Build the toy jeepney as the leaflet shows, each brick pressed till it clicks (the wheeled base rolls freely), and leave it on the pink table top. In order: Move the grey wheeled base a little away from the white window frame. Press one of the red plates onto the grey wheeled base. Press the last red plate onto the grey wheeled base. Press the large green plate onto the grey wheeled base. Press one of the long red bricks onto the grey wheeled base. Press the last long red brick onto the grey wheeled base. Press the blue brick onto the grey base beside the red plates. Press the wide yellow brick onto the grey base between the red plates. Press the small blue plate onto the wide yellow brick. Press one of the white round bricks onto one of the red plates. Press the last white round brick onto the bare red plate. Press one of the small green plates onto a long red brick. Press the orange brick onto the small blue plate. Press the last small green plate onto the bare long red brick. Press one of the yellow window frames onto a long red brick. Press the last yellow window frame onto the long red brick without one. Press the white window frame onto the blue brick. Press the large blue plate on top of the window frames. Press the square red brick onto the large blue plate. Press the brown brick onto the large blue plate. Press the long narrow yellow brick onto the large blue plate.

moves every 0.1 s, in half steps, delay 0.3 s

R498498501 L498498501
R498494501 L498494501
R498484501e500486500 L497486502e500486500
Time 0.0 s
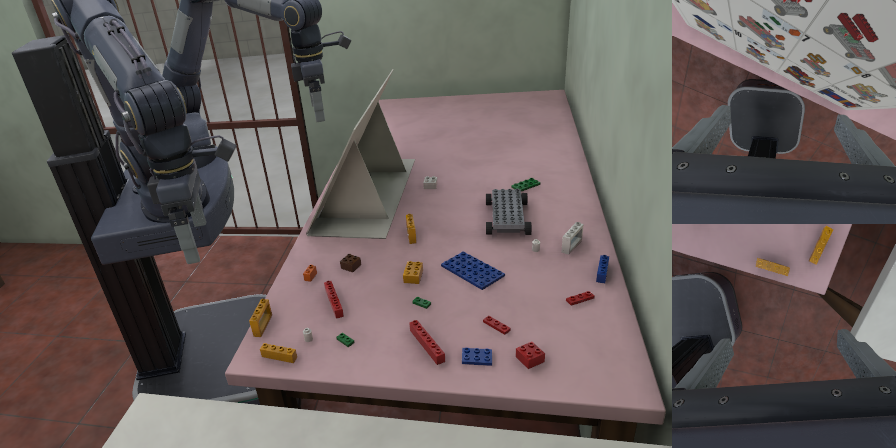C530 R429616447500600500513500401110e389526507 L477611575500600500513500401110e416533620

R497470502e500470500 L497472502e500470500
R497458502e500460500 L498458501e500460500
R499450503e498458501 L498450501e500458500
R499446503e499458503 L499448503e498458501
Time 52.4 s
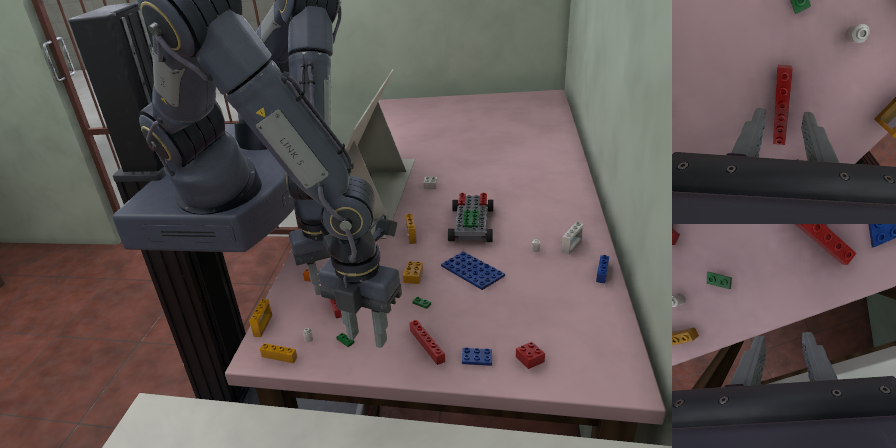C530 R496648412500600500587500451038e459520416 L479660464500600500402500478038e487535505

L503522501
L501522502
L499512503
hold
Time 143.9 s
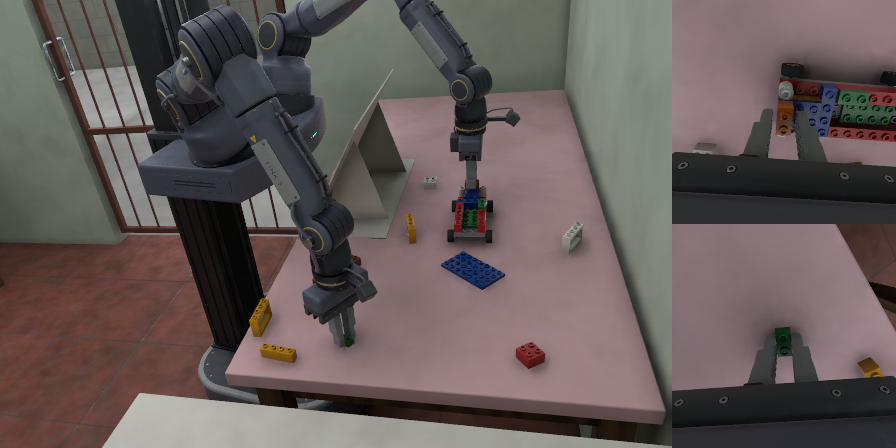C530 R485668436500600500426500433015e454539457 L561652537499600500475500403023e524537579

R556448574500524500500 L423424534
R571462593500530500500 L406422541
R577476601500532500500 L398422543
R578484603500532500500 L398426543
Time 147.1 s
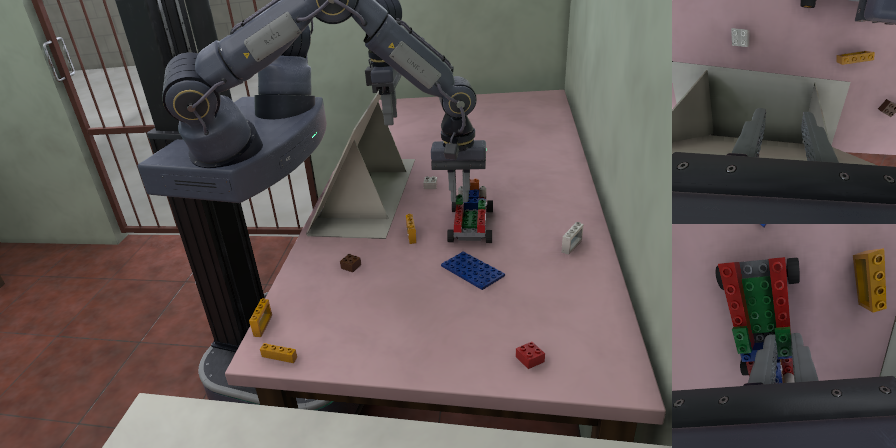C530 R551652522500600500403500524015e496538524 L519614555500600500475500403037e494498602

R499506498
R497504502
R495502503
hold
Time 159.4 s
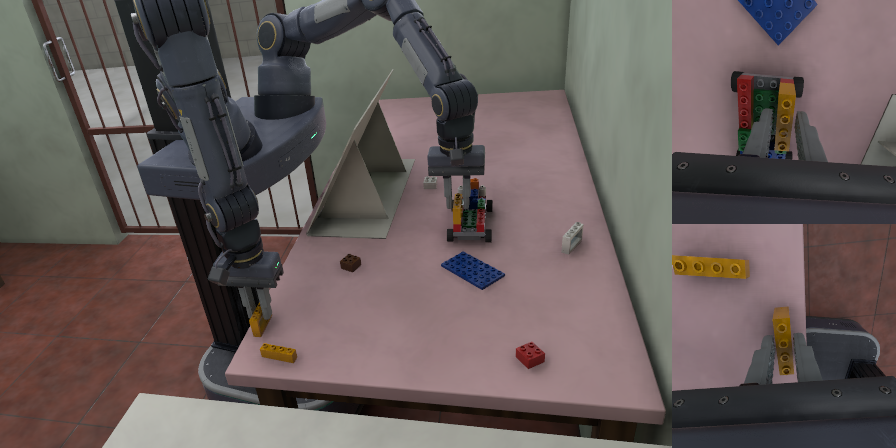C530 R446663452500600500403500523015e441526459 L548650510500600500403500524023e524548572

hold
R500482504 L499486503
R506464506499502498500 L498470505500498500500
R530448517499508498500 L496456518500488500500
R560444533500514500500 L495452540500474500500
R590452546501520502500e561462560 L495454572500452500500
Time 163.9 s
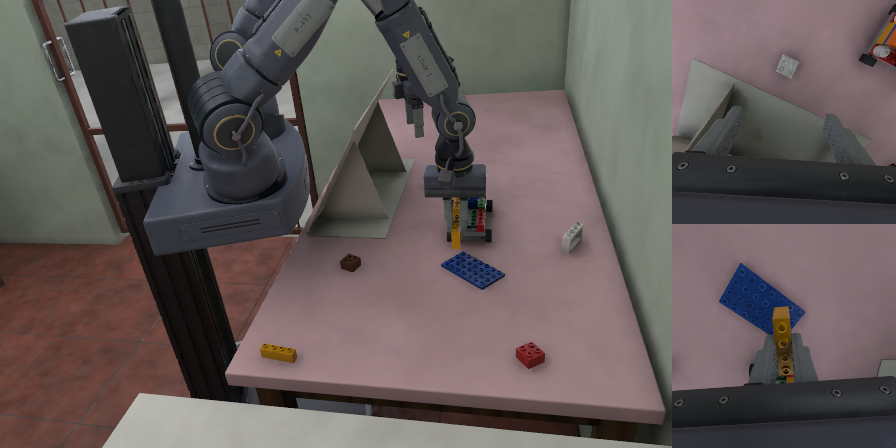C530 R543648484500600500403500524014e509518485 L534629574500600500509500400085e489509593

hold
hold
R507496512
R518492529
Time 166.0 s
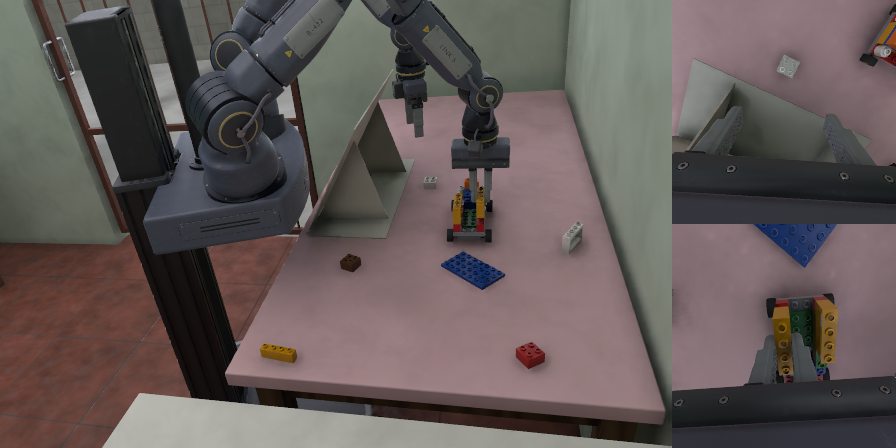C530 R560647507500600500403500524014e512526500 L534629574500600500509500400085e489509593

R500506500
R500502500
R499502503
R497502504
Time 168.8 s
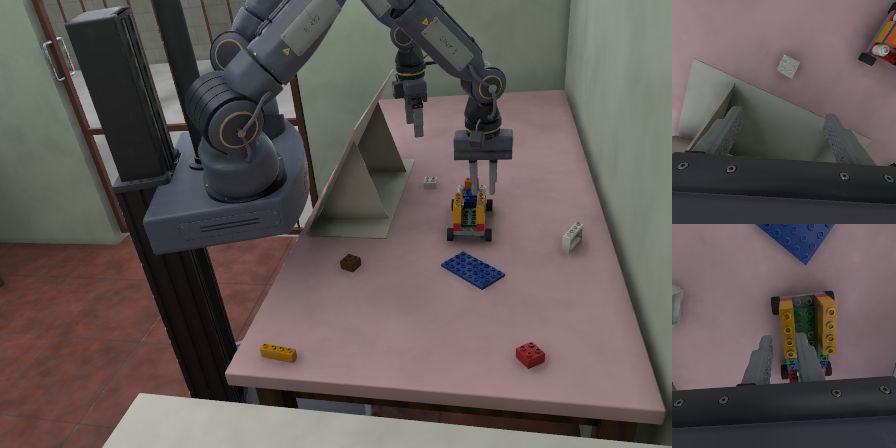C530 R564641507500600500404500529023e511524500 L534629574500600500509500400085e489509593

R599534456500534500500
R596536458499534498500
R584538462501532497500
R572538469501526497500
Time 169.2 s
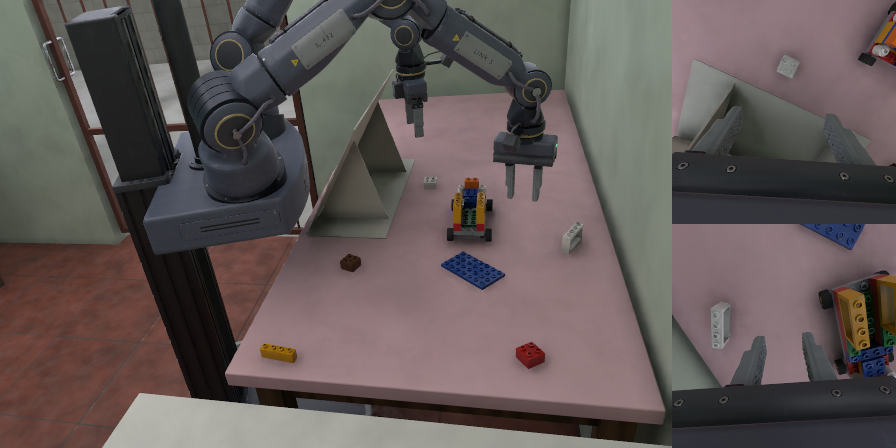C530 R585646498499600500415499552037e521541497 L535629574500600500509500400085e489509593

R546532479499516498500
R524524489499510498500
R510512497
hold
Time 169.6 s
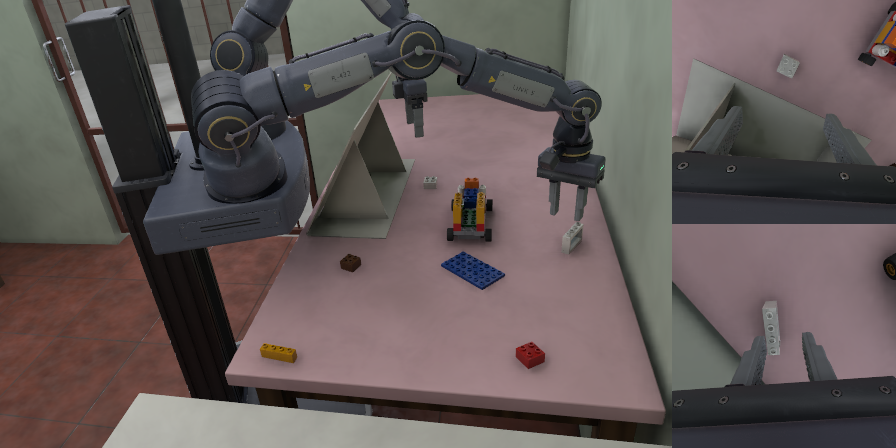C530 R601654491499600500426500567037e528565491 L535629574500600500509500400085e489509593

hold
hold
hold
R498504497502498499500
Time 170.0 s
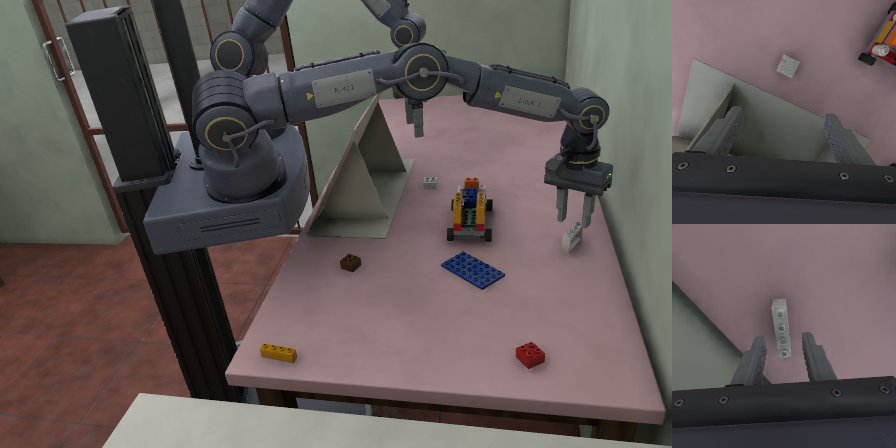C530 R602656491500600499428500569037e528569490 L534629574500600500509500400085e489509593

R497510495502496499500
R497522495
R496530497
R496526497
R497516499
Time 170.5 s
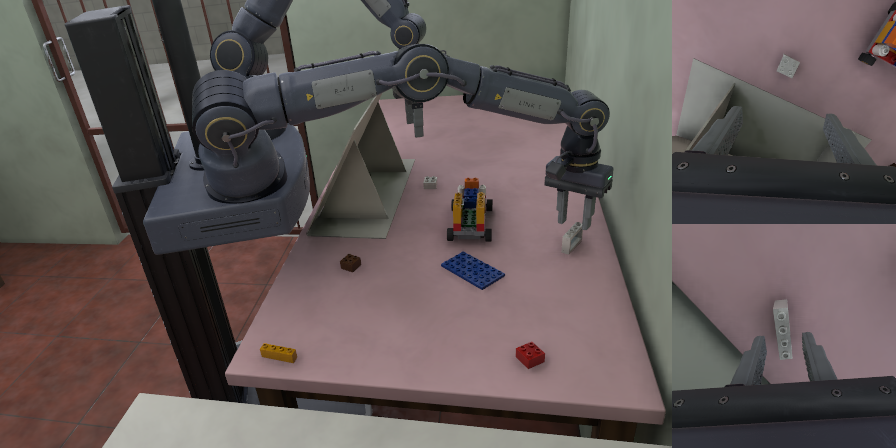C530 R602657490500600500426500568037e529571489 L534629574500600500509500400085e489509593

hold
hold
R497498499500500500463
hold
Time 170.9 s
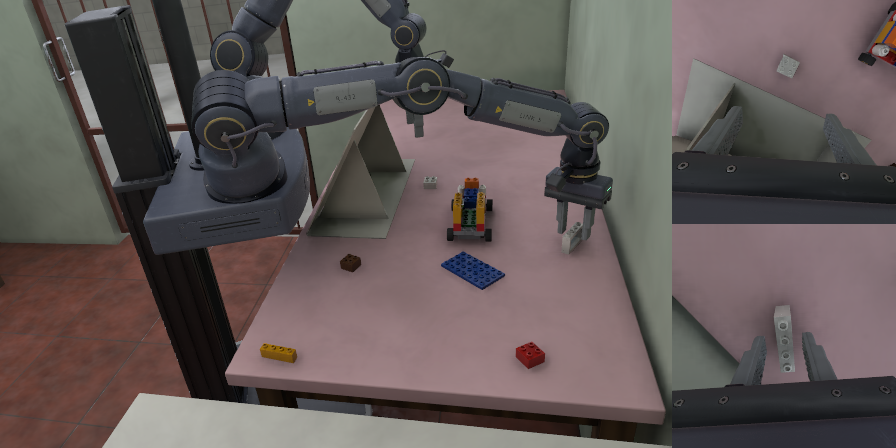C530 R602663490500600500426500568037e529575489 L535629574500600500509500400085e489509593

hold
hold
hold
hold
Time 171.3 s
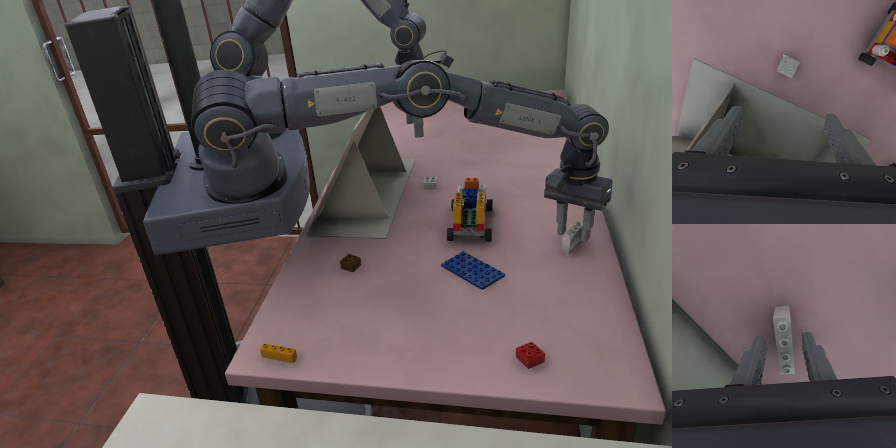C530 R602663490500600500426500568028e529576488 L535629574500600500509500400085e489509593

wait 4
R497496502
hold
R496498500
hold
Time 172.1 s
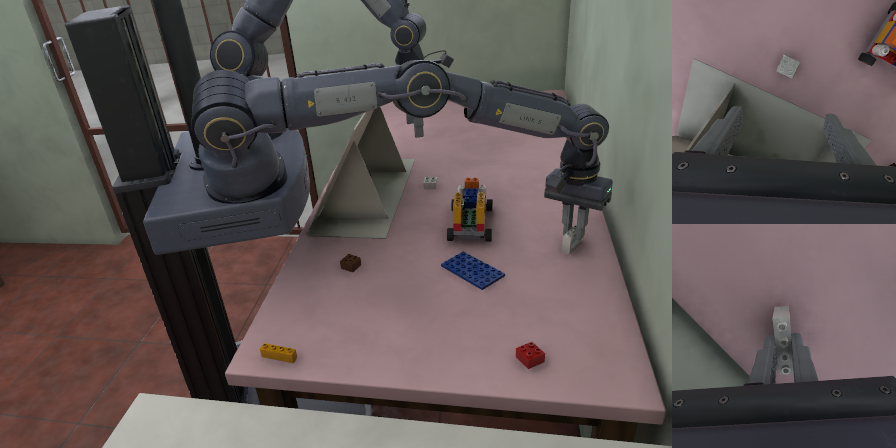C530 R602663490500600500426500568015e529576488 L535629574500600500509500400085e489509593

hold
R497482502500498500500
R493464504500494500500
R478444517500476500500
R459434530500452500500
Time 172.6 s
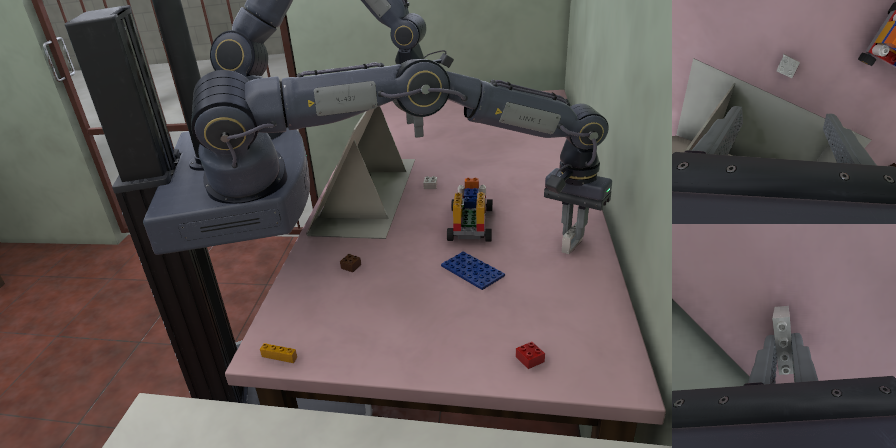C530 R602662490500600500426500567015e529574489 L535629574500600500509500400085e489509593

R445442545500430500500
R435460555498414501500
R429476561498406501500
R429484561500404500500
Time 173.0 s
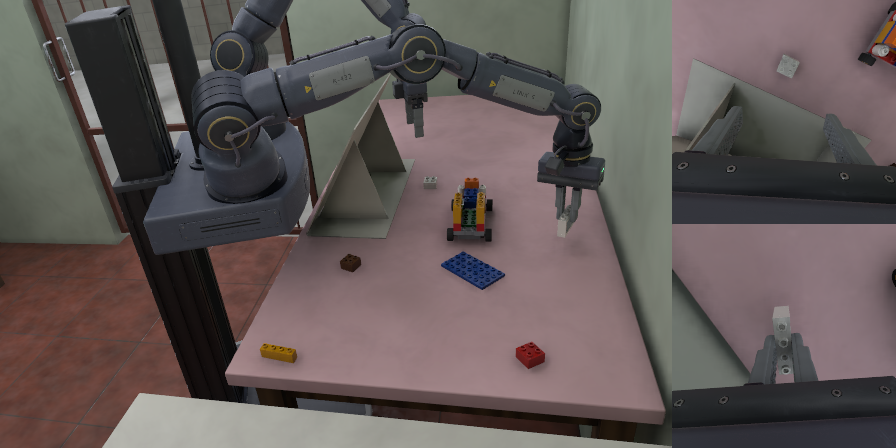C530 R597651495501600500411500546015e526553494 L534629574500600500509500400085e489509593

R429486561501404502500e477448504
R429486561499406503500e476454502
R430488560498408501500
R432490559500408500500
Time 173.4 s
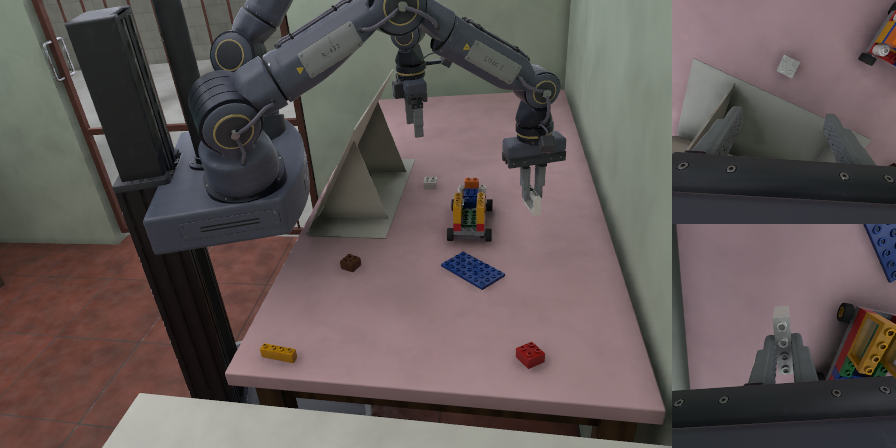C530 R581646508501600500403501476015e519537497 L534629574500600500509500400085e489509593

R434496558500410500500
R442502548500424500500
R458508535501446502500
R474512519501468502500
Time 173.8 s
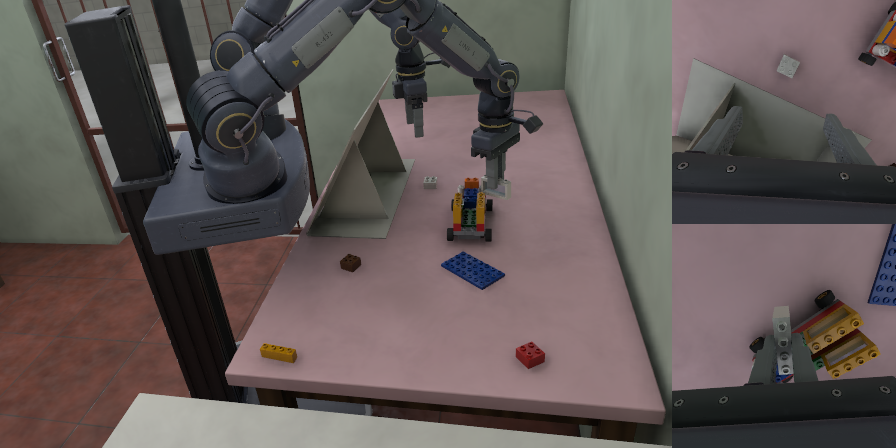C530 R566644521501600500442500418015e514529499 L534629574500600500509500400085e489509593

R488510507500486500500
R496502500500496500500
hold
hold
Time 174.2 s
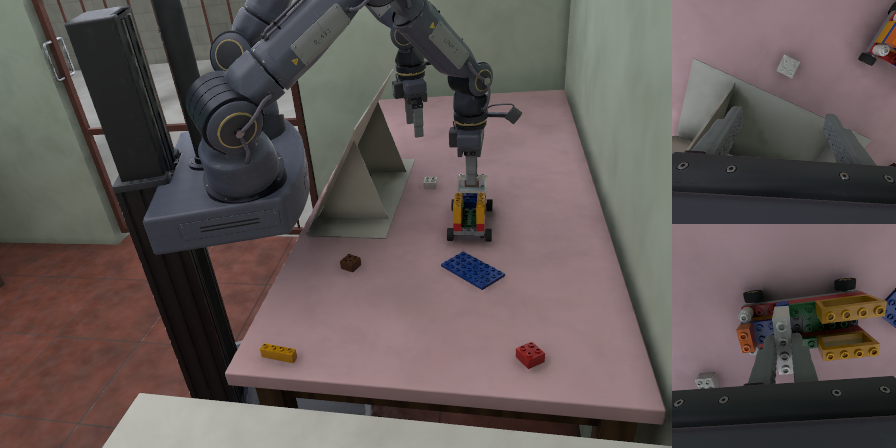C530 R559646528500600500475500403015e514529500 L535629574500600500509500400085e489509593

hold
hold
R500500500
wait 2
R499498498
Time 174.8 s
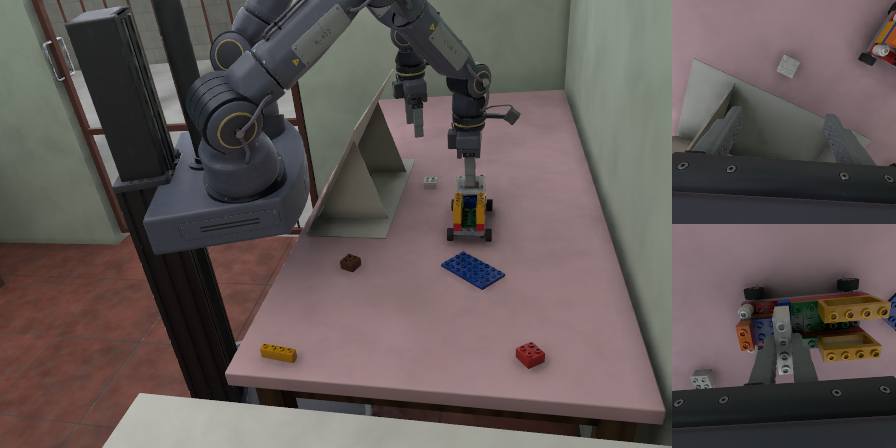C530 R559646528500600500476500403015e514529500 L534629574500600500509500400085e489509593

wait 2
R497502499500498500500
R496504497502498499500
R495504496511498496500
R497504495520498495500
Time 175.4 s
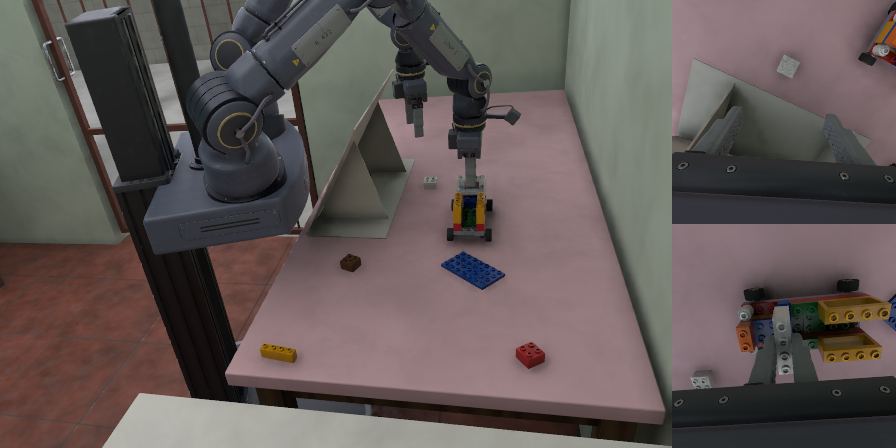C530 R559647528500600500476500403015e514529500 L534629574500600500509500400085e489509593

R497506495524500493500
R499506494522500494500
R497504495514500497500
hold
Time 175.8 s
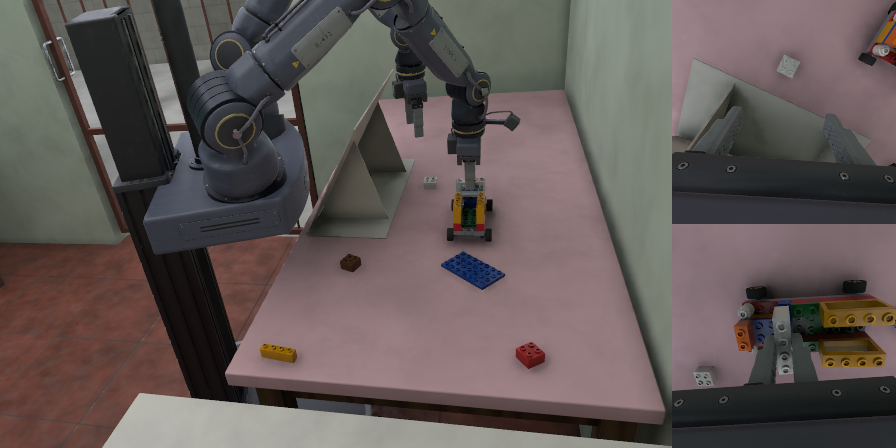C530 R558648527503599512477513404015e516528492 L535629574500600500509500400085e489509593

R496498497
R497500495
R497500495498500501500
R497500499494500501500
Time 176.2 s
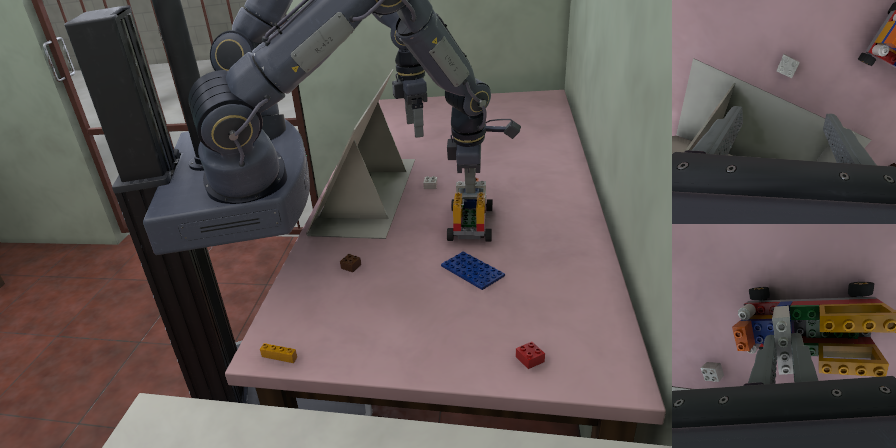C530 R558649526505598519477519405015e516529487 L535629574500600500509500400085e489509593

R498500501489500501500
R499500503484500504500
R500500504480500505500
R500500504480500505500
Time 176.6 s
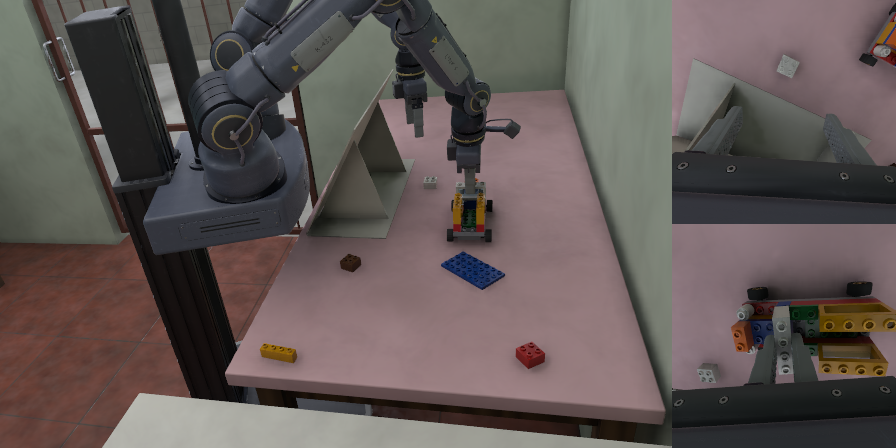C530 R558649526504599514477515404015e516529490 L535629574500600500509500400085e489509593

R499502503486500503500
R498504501492500502500
R497506499
R497512499
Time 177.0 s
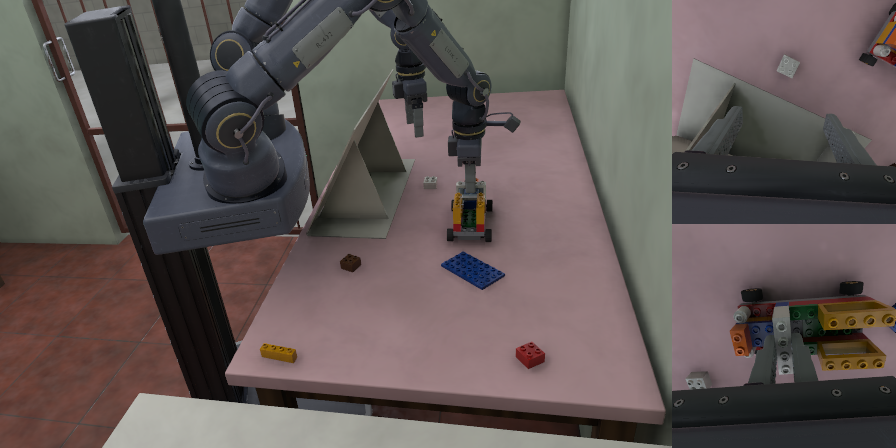C530 R558649527500600501477501403015e515530499 L534629574500600500509500400085e489509593

R496516497
R495522496
hold
hold
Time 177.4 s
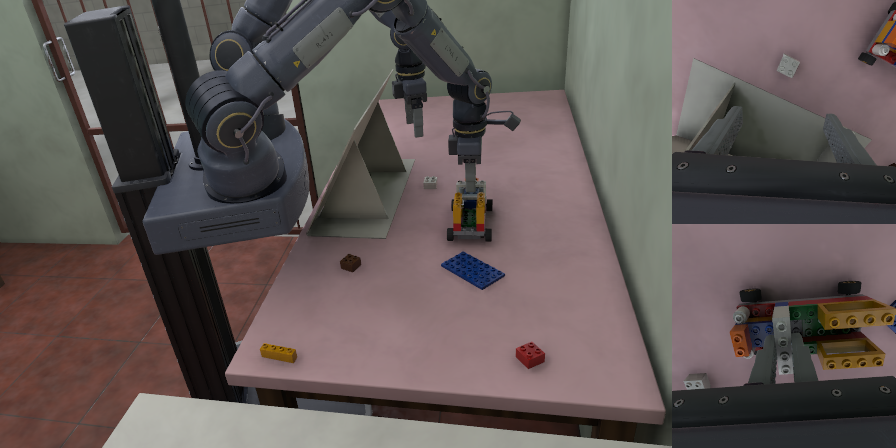C530 R559649527500600500477500403015e515531500 L534629574500600500509500400085e489509593

hold
R495510496
R495500496
R495492496
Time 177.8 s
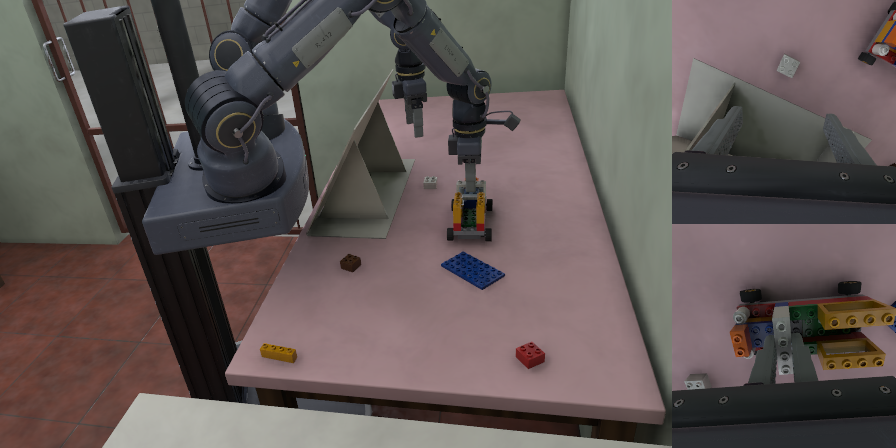C530 R559649527500600500477500403014e515531501 L534629574500600500509500400085e490509593

R496486497
R497488499
hold
hold
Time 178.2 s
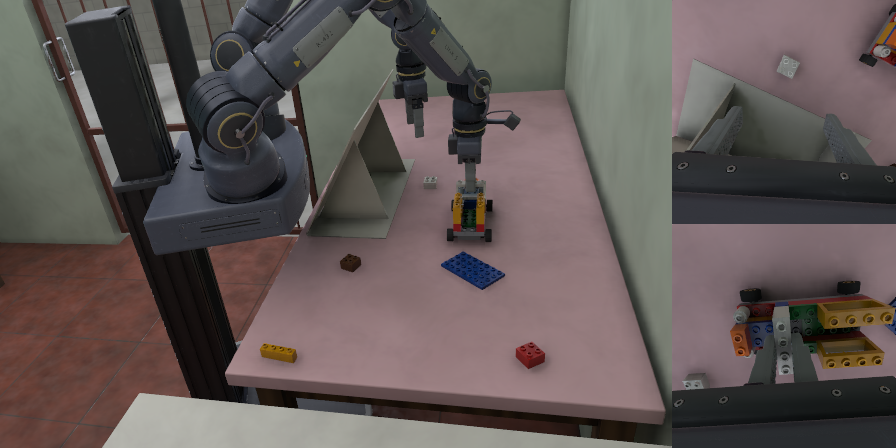C530 R558648527500600500477500403014e514530500 L534629574500600500509500400085e489509593

R498498501
R499498503502500499500
R497498499511502496500
R497500495520502495500
R496504493524500493500
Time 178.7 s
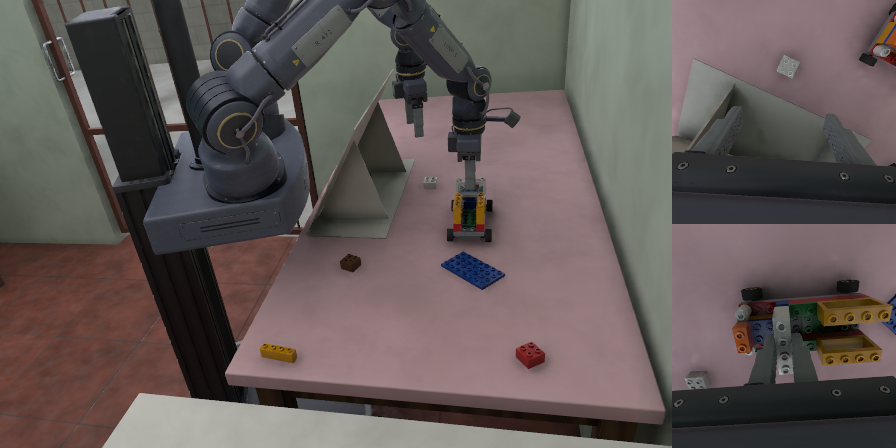C530 R558647527500600500477500403014e514529500 L535629574500600500509500400085e489509593

R497506495521500493500
R498504497514500497500
R499500498
R498500497
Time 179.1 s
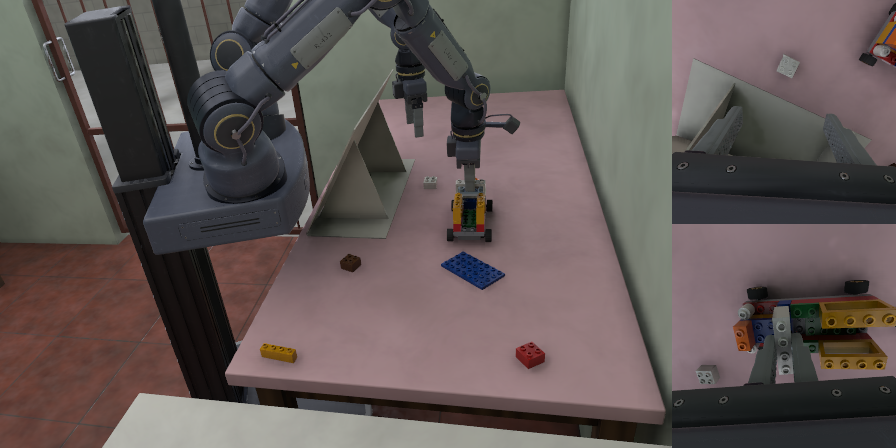C530 R558648526505598517477518404014e516528490 L534629574500600500509500400085e489509593

R495500496
R497500495497500499500
R499500498496500500500
R498500501490500503500
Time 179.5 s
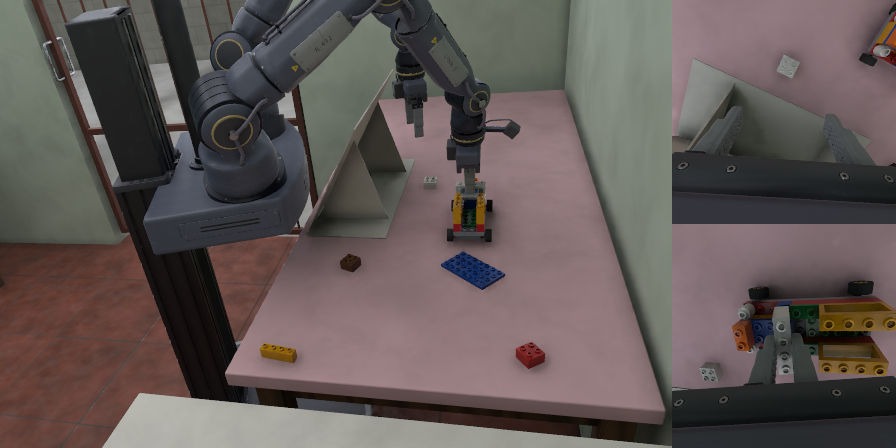C530 R558649525505598518477519405014e516528487 L535629574500600500509500400085e489509593

R499500503484500504500
R500500504480500505500
R498500505480500505500
R499500503486500503500
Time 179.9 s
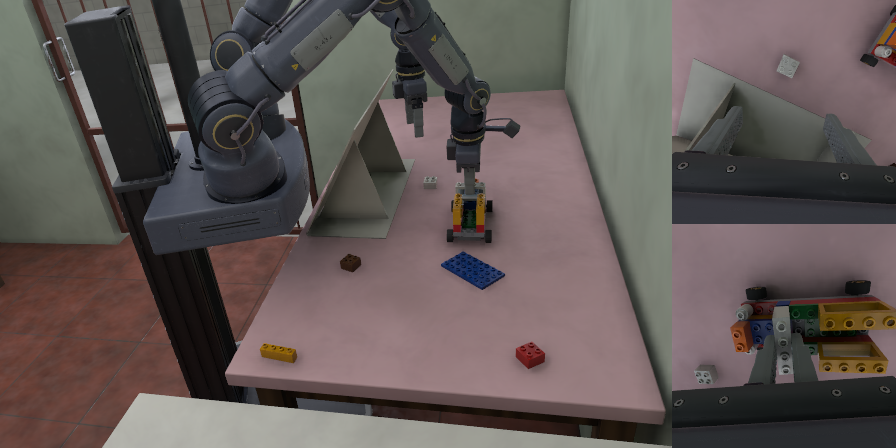C530 R558649526502600509476509403014e516529492 L535629574500600500509500400085e489509593

R498502501492500502500
R499506498
R497508499
R497514499
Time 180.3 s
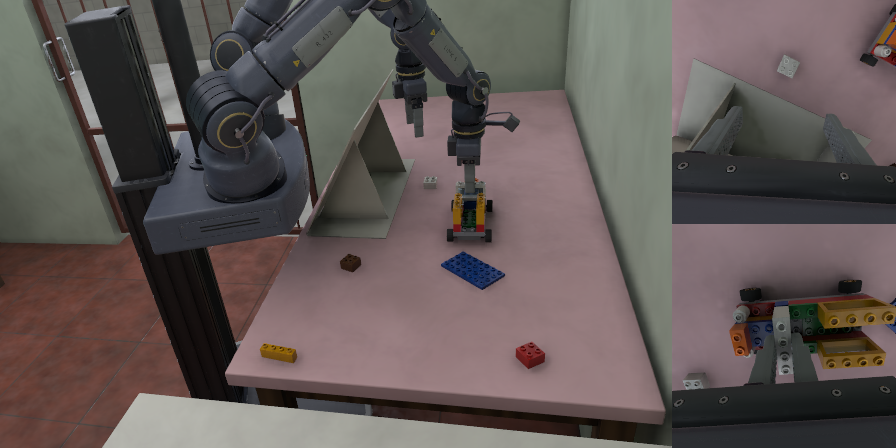C530 R558649526500600500476500403014e515530500 L534629574500600500509500400085e489509593

R497518499
R498514497
R498514497
hold
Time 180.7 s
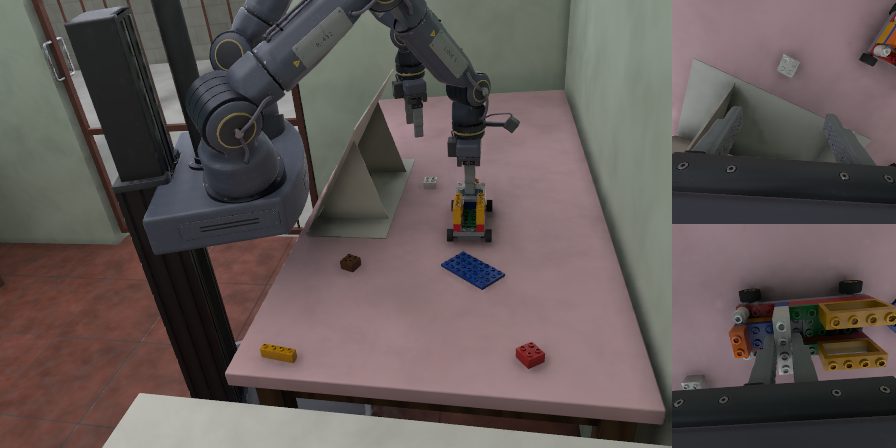C530 R558650527500600500476500403015e515531501 L534629574500600500509500400085e489509593

hold
hold
hold
R498506497
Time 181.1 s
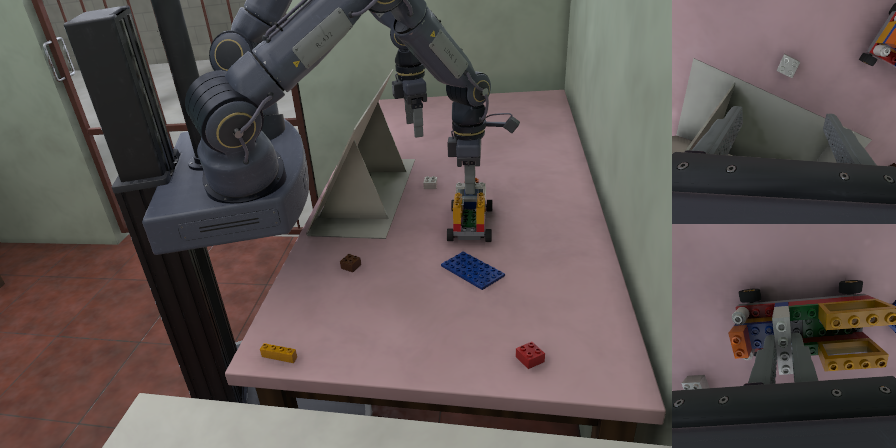C530 R558650527500600500476500403014e515531501 L534629574500600500509500400085e490509593

R497500499500500500510
R497498499500500500509
hold
hold
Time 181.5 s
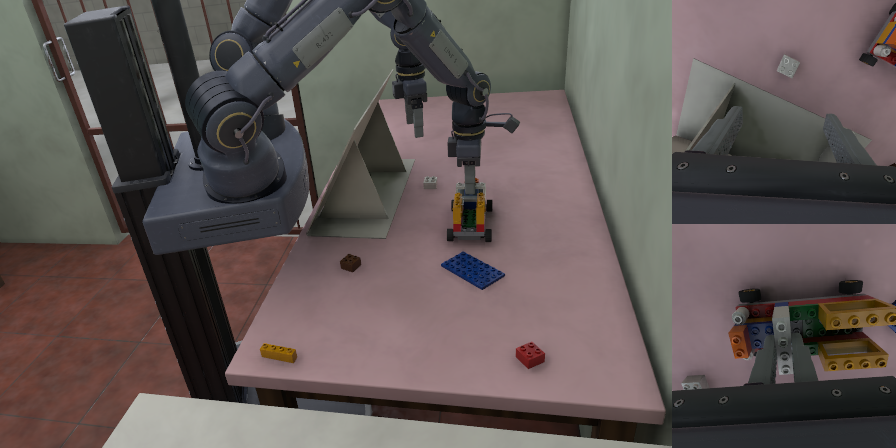C530 R558650527500600500476500403014e515531501 L535629574500600500509500400085e489509593

R497496499
R498484501
R499468498 L498500497
R499454489502498499500 L500500484502504499500
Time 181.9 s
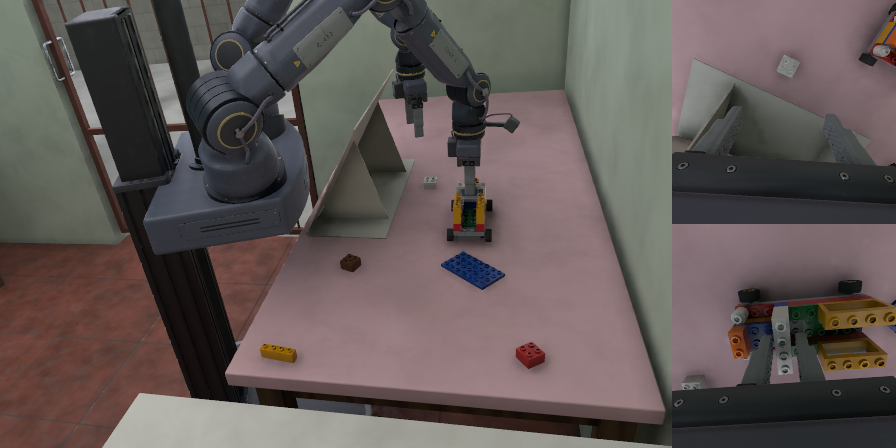C530 R558650527500600500476500403023e515531501 L535629574500600500509500400085e489509593

R499452473502496499500 L503500464502512499500
R499468436500490500500 L508502433500522500500
R499488404498484501530 L513504405500530500500
R500504385500482500500 L516506385500536500500
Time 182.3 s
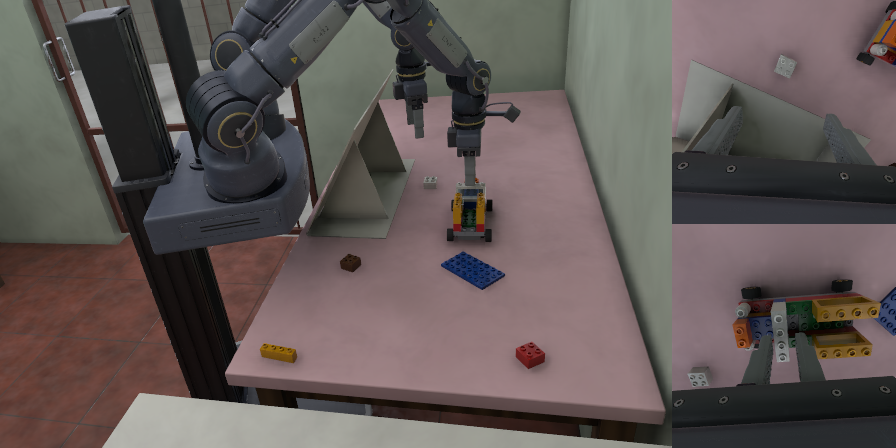C530 R558641524500600500478501403023e512525497 L535629570500600500505500400085e490509590

R500512374500480500500 L518506373499540498500
R498518375500480500500 L517506376499538498500
R499520376500480500500 L515506377500538500500
R499520376500480500500 L516508374500540500500
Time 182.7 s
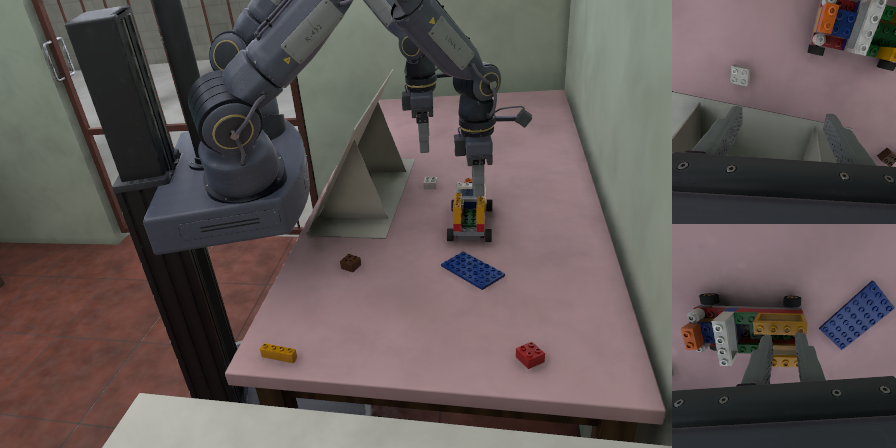C530 R559641500500600500491500400023e512522481 L539631546500600500478500402085e496514578

R500520378500480500500 L517508376500540500500
R498520375497480499500 L516508374499542498500
R498520377497480499500 L515510377497540499500
R499520376500480500500 L517522380497538499500
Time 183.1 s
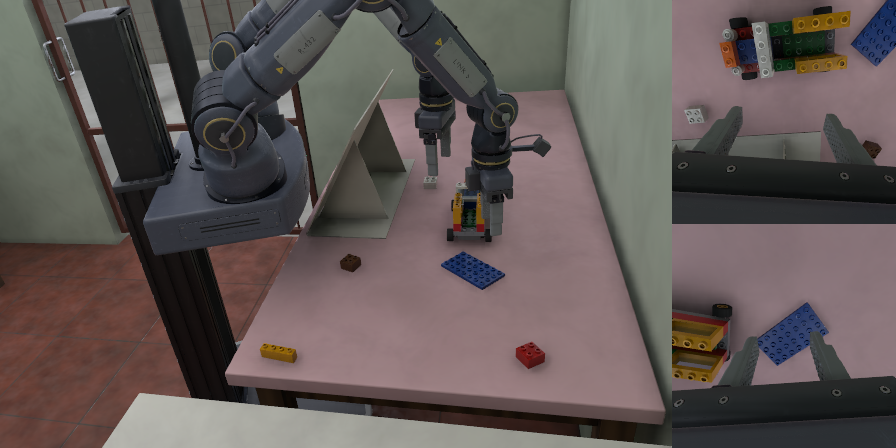C530 R559647469500600501509501400053e512525462 L543633515500600501447501415085e502524562

R500520378500480500500 L516536390499534498500
R499522376499480498500e484542422 L511554405500530500500
R499524379499480498500 L510568423500526500500
R498526391498482501500 L508582449499518498500
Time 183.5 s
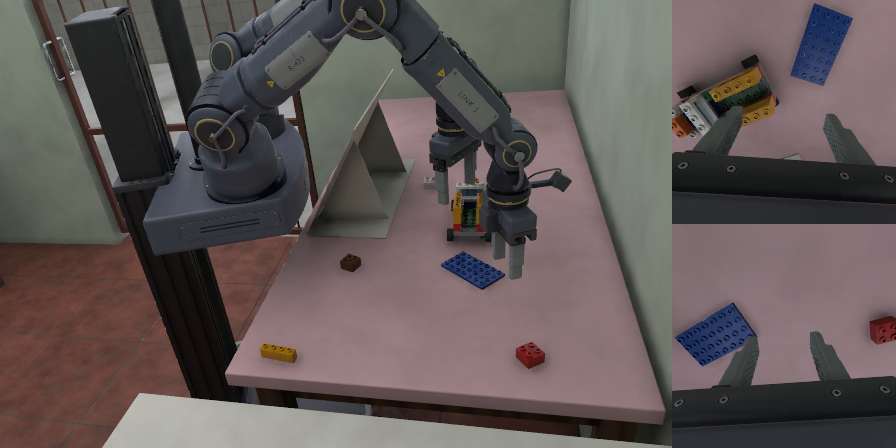C530 R559651445500600501522501403053e509531446 L547637492500600500427500431085e505540545

R500528406498484501500 L505588468498512497500
R499526434499490498500 L503570485
R497520463499494498500 L500546496
R497510486 L498520501
